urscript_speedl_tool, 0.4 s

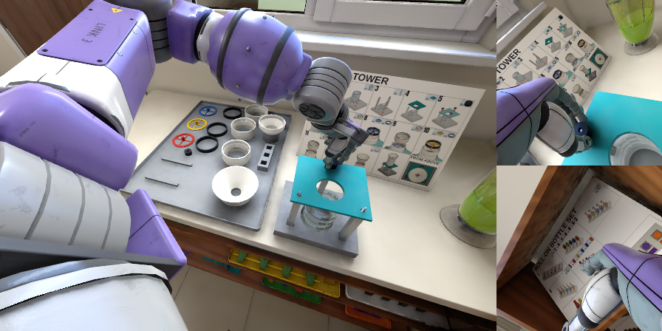R 331 405 -213, 61 0 79, 79 0 -61, 96, tips 15 -12 123, 21 106 124, 4 106 125, -13 107 122. L 204 332 332, -1 100 0, -83 -1 -56, 19, tips 16 -29 125, 24 -64 125, 6 -64 125, -10 -41 59. Base. Head 50 46. Camera 499, 0 72 69, 100 0 0

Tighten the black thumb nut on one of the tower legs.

speedl(in_tool([0.000, 0.000, 0.000, 0.00, 0.00, 0.00]), a=5) # right
rq_move(0) # right
set_thumb([0.000, 0.000, 0.000]) # right
set_index([0.000, 0.000, 0.000]) # right
set_middle([0.000, 0.000, 0.000]) # right
set_ring([0.000, 0.000, 0.000]) # right
speedl(in_tool([-0.003, 0.001, 0.003, 0.00, -0.01, 1.45]), a=5) # left
rq_move(243) # left
set_thumb([0.000, 0.000, 0.000]) # left
set_index([0.000, 0.000, 0.000]) # left
set_middle([0.000, 0.000, 0.000]) # left
set_ring([0.000, -0.003, -0.005]) # left
set_base([0.000, 0.000, 0.000])
set_head([0.00, 0.00])
